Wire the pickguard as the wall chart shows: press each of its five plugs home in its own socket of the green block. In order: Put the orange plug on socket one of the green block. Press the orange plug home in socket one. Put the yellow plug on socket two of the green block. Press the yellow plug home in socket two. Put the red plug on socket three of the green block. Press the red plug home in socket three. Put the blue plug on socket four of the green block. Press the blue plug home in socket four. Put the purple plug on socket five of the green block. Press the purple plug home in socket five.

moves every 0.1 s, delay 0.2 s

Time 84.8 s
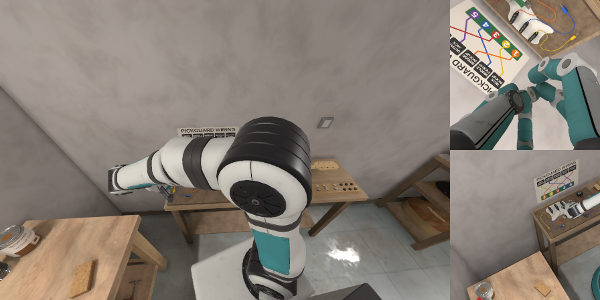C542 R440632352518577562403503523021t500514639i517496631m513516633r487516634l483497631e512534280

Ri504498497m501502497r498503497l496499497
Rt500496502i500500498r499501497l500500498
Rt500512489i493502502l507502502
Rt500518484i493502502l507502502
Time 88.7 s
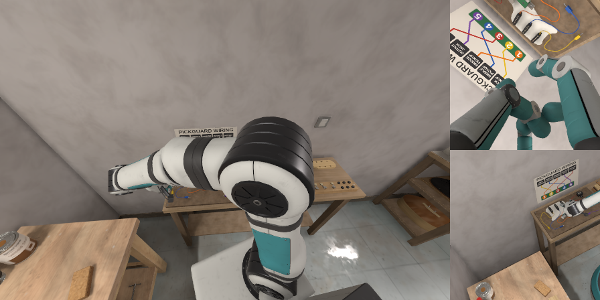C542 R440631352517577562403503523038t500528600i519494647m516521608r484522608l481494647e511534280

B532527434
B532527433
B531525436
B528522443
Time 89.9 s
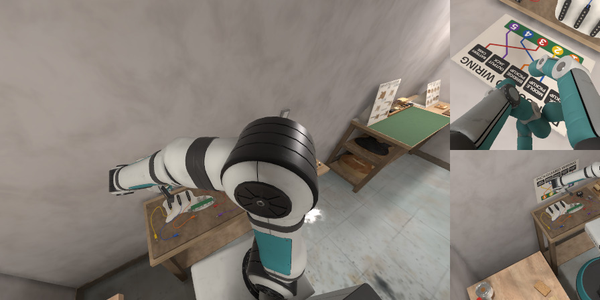C542 R441631351517577562403503523038t500528600i519494647m516521608r484522608l481494647e513533279

hold
hold
R502500499
R502507497499500498500
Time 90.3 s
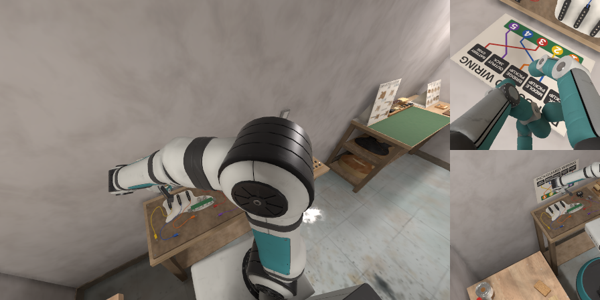C542 R440631351518577562403504523038t500528600i519494647m516521608r484522608l481494647e512534280

R503516495498499496500
R503526494497497493500
R504533494494495490500
R504540493491493488500
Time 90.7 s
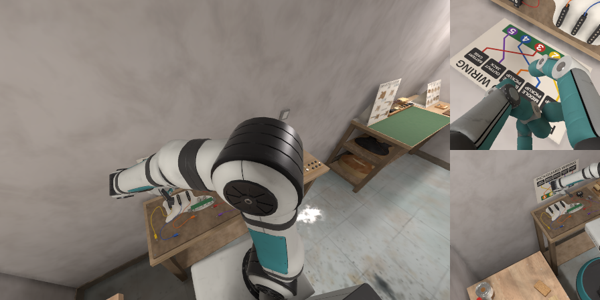C542 R441637350520577560403508522038t500528600i519494647m516521608r484522608l481494647e510534280

R504545493489490487500
R504546494487489486500
R504546494486489486500
R504546494485488488500
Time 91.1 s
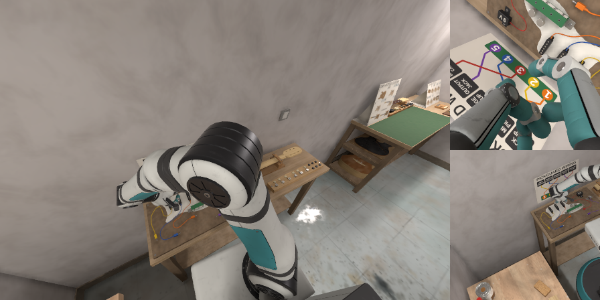C542 R442656347529581552405529507038t500528600i519494647m516521608r484522608l481494647e499538285

R504546495485488489500
R504547496485489489500
R504549495486489490500
R503548495487490492500
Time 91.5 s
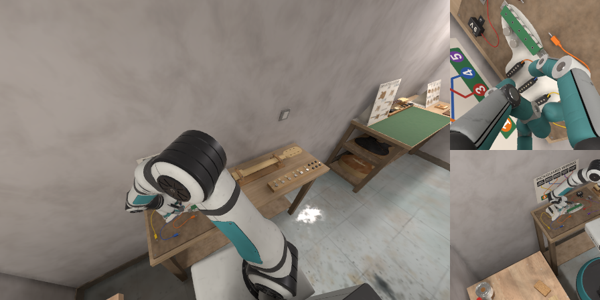C542 R444677344537584539413546482038t500528600i519494647m516521608r484522608l481494647e485547292

R502546496488492493500
R502538497492495495500
R502529498496498497500
R502520498498499498500
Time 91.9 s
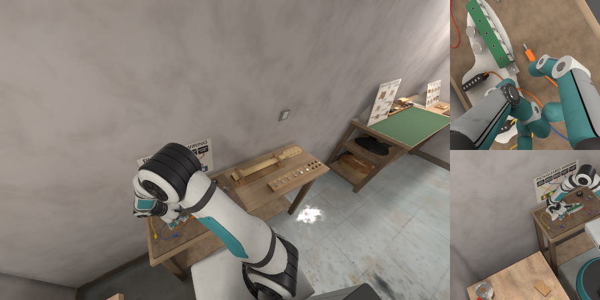C542 R445699342544586528424552461038t500528600i519494647m516521608r484522608l481494647e472560299

R502513499499500499500
R501506499
R501501500500500500500
hold
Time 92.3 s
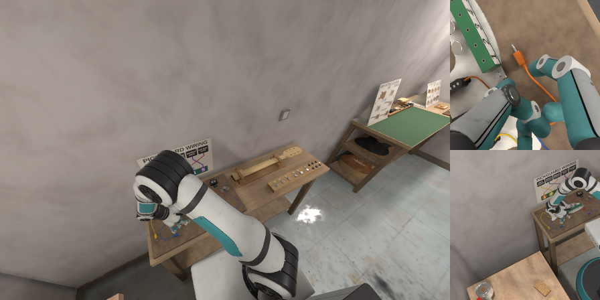C542 R445707341546585526426553459038t500528600i519494647m516521608r484522608l481494647e466567302

hold
R505501502
R508504505
R510507507
R511510507
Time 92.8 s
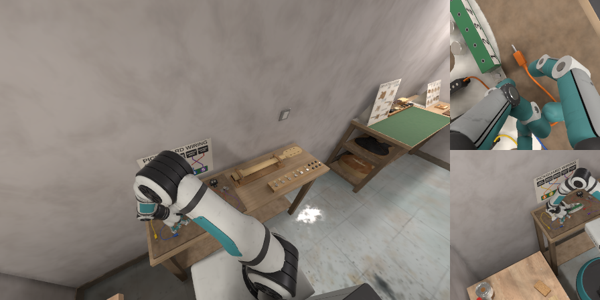C542 R446707342546585526426553459038t500528600i519494647m516521608r484522608l481494647e466568303

R509512505
R506511502
R503509501
R502507500
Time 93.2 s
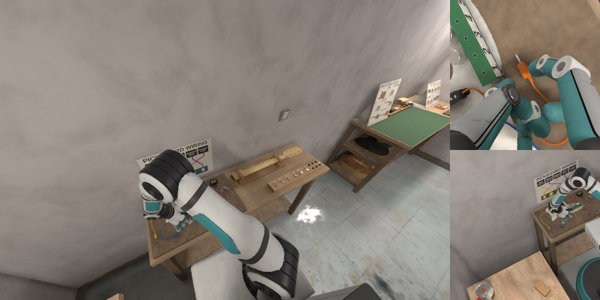C542 R449712345546585525426553459038t500528600i519494647m516521608r484522608l481494647e466570306

R501505500
R501503500
hold
hold
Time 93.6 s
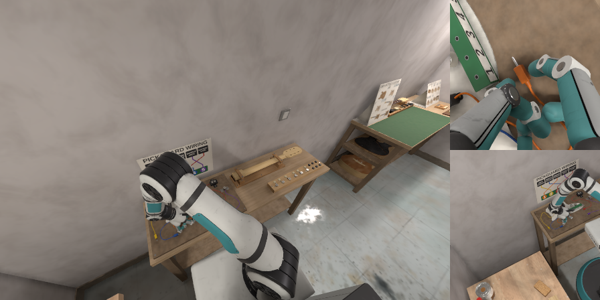C542 R450716345546585526426553459038t500528600i519494647m516521608r484522608l481494647e464573307

hold
Ri492502500l507502500
hold
Ri492502500l507502500
Ri493502499l507502499
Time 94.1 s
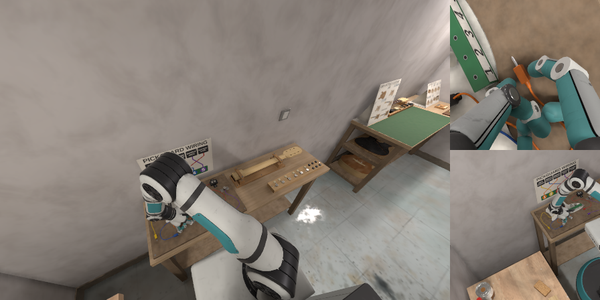C542 R450716345546585526426553459038t500528600i516495647m516521608r484522608l483495647e464573307

Rl506502499
Ri492503498l507503499
Ri492503498l507503499
Ri491503497l508503498
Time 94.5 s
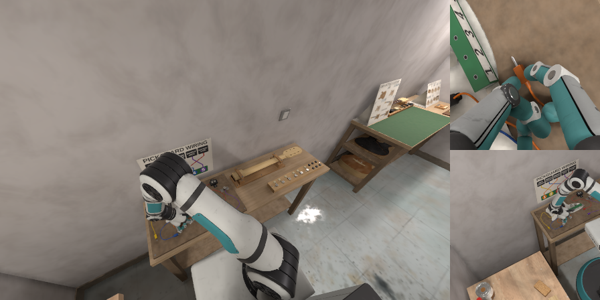C542 R450716345546585526426553459038t500528600i512496648m516521608r484522608l488496648e464573307

Ri488504494l512503495
Ri485504491l515504492
Ri486503492l513502493
hold
hold
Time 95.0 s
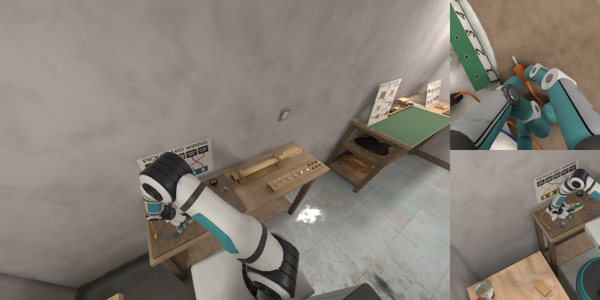C542 R450716345546585526426553459038t500528600i511497649m516521608r484522608l489497649e464573307

R502499499
R502497499
R502494499
R501490500
R501487500
R502485499
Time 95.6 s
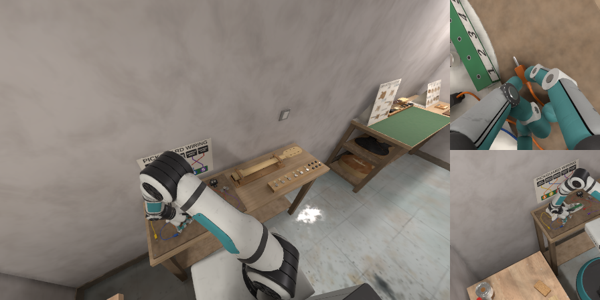C542 R450714345546585526426553459038t500528600i511498649m516521608r484522608l489498649e465572306

R502486499
R501488500
R501493500
R501497499
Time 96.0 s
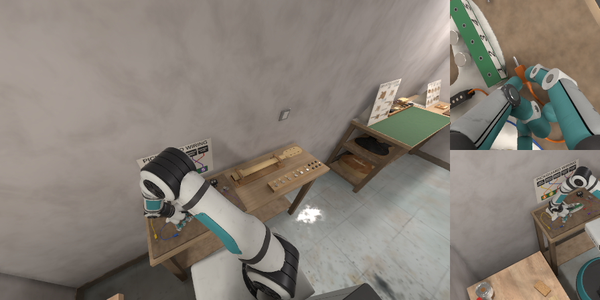C542 R450708345546585526426553459038t500528600i511498649m516521608r484522608l489498649e467568305

hold
hold
R502491501499500501500
R502483502497501502500
R504481504492503503500
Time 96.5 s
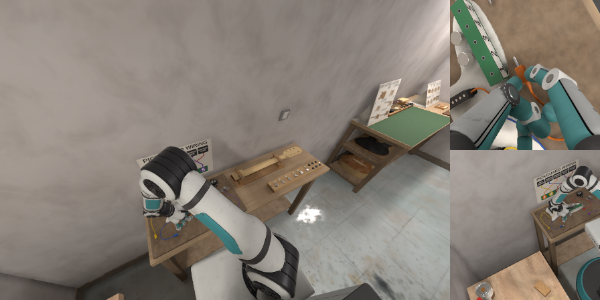C542 R450707345546585526426553459038t500528600i511498649m516521608r484522608l489498649e468567305

R505482507485504505500
R506484510478505508500
R507486511474505511500
R507488511473504516500
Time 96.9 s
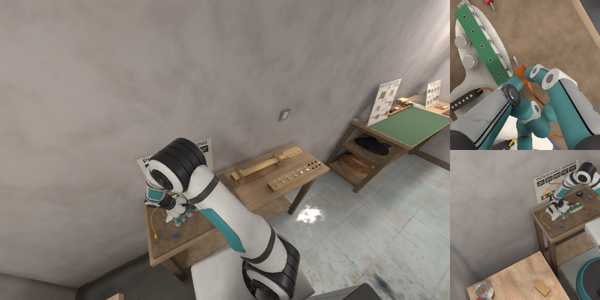C542 R451700347542590513422543455038t500528600i511498649m516521608r484522608l489498649e475561308

R507490510474504521500
R507492511476504525500
R508494510479504528500
R508496510483505530500
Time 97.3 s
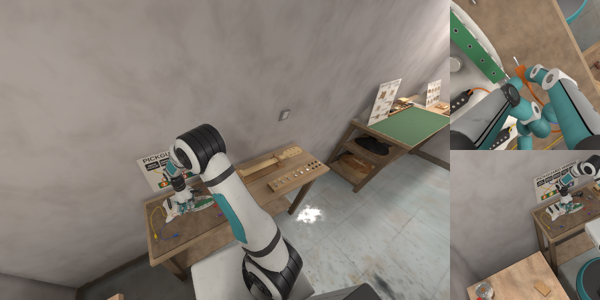C542 R453695350520594474413504451038t500528600i511498649m516521608r484522608l489498649e487559318

R508498509487506532500
R508500509492507533500
R508501509496509534500
R508504508500511533500
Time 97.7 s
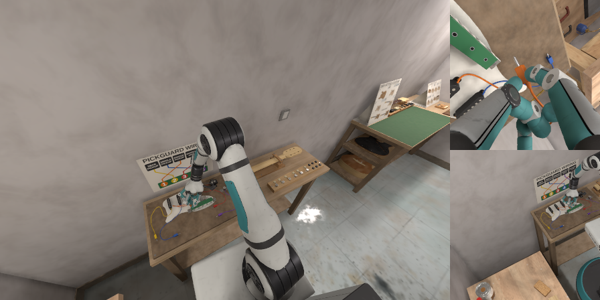C542 R454693354476583450420454462038t500528600i511498649m516521608r484522608l489498649e499561330

R507507509504513530500
R505511508505511522500
R503515507504507513500
R501517503501503506500
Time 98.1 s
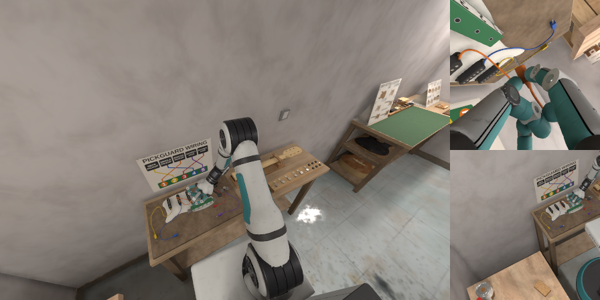C542 R455694359432560458446420472038t500528600i511498649m516521608r484522608l489498649e511566339

R499515500499501502500
R498511499
R499508498
R500504498
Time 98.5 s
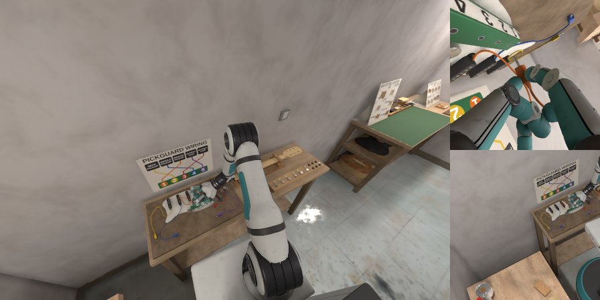C542 R455701361423552464455415473038t500528600i511498649m516521608r484522608l489498649e513574345

R501501499500499500500
hold
R501499500
hold
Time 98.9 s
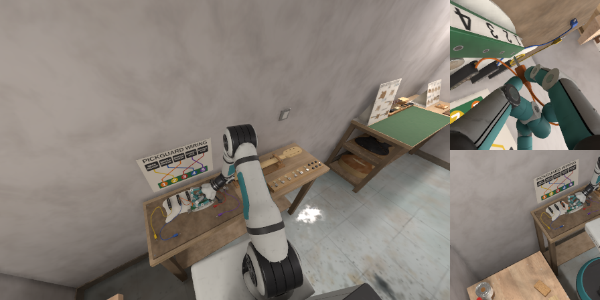C542 R455704361423552463455415473038t500528600i511498649m516521608r484522608l489498649e512576347

hold
R501500499500500501500
R501501499501499501500
R501503499501499501500
R501503499
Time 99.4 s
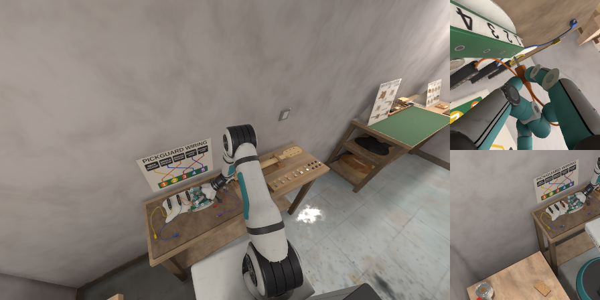C542 R455704361423552463455415473038t500528600i511498649m516521608r484522608l489498649e512577347

R501502499
hold
hold
hold
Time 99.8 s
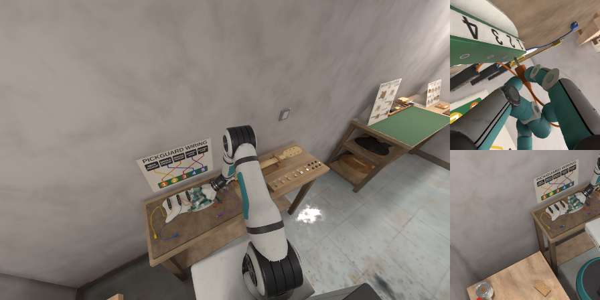C542 R455705361423552463456415472038t500528600i511498649m516521608r484522608l489498649e512578347

R501500500
R501501500
R501502499
R501502499
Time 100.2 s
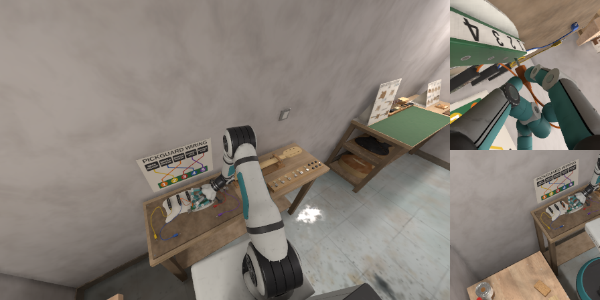C542 R455705361423552463456415472038t500528600i511499649m516521608r484522608l489498649e512578348

R501502499
R501502499
R500502499
R500502499
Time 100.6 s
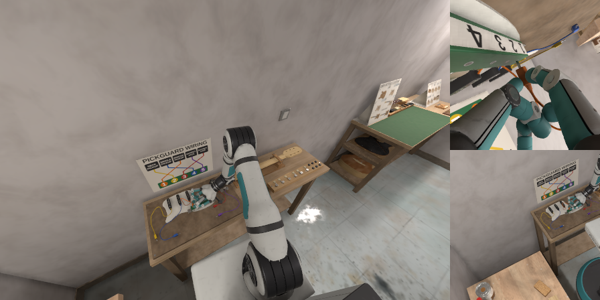C542 R455706361423552463456415472038t500528600i511500648m516521608r484522608l489500649e512579348

R500502499
R500502499
hold
hold
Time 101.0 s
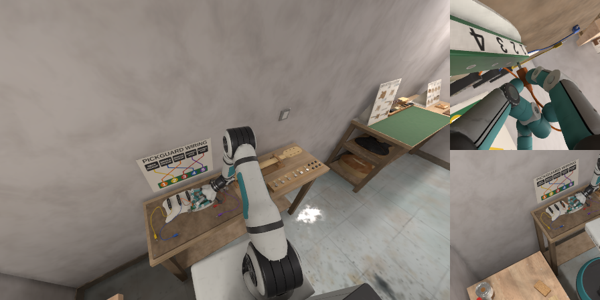C542 R455707361423552463457414472038t500528600i510501648m516521608r484522608l488501649e512580348

hold
R500500498
R500498497
R500496498
R501495499
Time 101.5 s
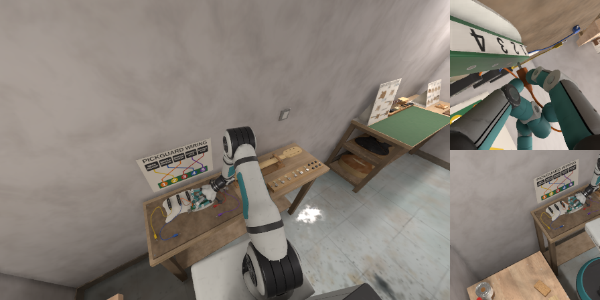C542 R454707361423552463456415472038t500528600i510501648m516521608r484522608l488500649e512580348

R501494499
R501492499
R501492499
R501493500
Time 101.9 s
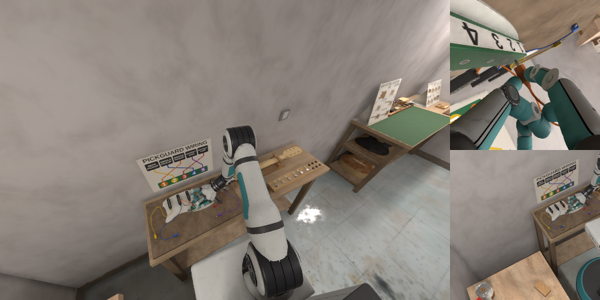C542 R454705361423552463456415472038t500528600i510498649m516521608r484522608l488498650e512578347

hold
hold
hold
R501500499501499501500
